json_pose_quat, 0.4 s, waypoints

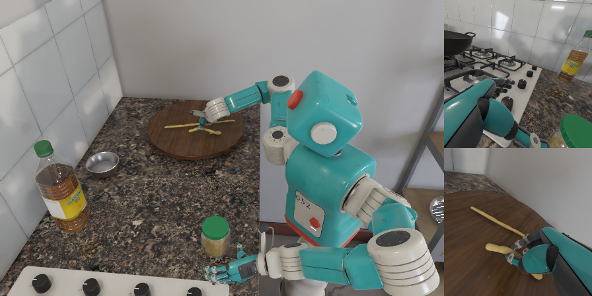R 61 -495 81, 30 -28 -91, -64 -77 2, 0, tips 10 25 82, 11 38 82, 4 29 46, -6 26 41, -14 26 37. L 344 -34 110, 4 -90 -44, -100 -4 0, 63, tips 10 16 77, 14 -78 77, 3 -79 78, -9 -79 75, -18 -76 62. Camera 610 297 748, -50 -61 -62, -77 64 -1
{"right": {"position": [0.061, -0.495, 0.081], "rotation": [0.082, 0.919, -0.332, 0.195], "gripper": 0.000, "thumb": [0.010, 0.025, 0.082], "index": [0.011, 0.038, 0.082], "middle": [0.004, 0.029, 0.046], "ring": [-0.006, 0.026, 0.041], "little": [-0.014, 0.026, 0.037]}, "left": {"position": [0.344, -0.034, 0.110], "rotation": [0.367, 0.612, -0.587, 0.382], "gripper": 0.063, "thumb": [0.010, 0.016, 0.077], "index": [0.014, -0.078, 0.077], "middle": [0.003, -0.079, 0.078], "ring": [-0.009, -0.079, 0.075], "little": [-0.018, -0.076, 0.062]}}

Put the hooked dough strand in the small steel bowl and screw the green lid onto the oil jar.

{"right": {"position": [0.114, -0.510, 0.139], "rotation": [0.132, 0.945, -0.218, 0.204], "thumb": [0.010, 0.029, 0.081], "index": [0.011, 0.035, 0.081], "middle": [0.004, 0.029, 0.045], "ring": [-0.006, 0.027, 0.040], "little": [-0.014, 0.027, 0.036]}, "left": {"little": [-0.018, -0.077, 0.061]}}
